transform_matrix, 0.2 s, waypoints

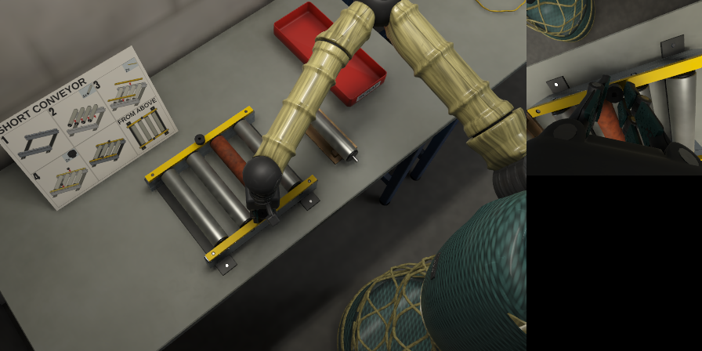R 627 -32 112, 0 0 -100, 91 41 0, 25. Base. Camera 457 398 1371, 15 -38 -91, -94 -35 -1
matrix: -0.408 0.913 0.001 0.627 0.913 0.408 0.002 -0.032 0.002 0.002 -1.000 0.112; gripper: 0.025
base: 0.000 0.000 0.000

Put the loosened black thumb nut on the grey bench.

matrix: -0.761 0.649 0.000 0.628 0.649 0.761 0.003 -0.032 0.002 0.002 -1.000 0.113; gripper: 0.000
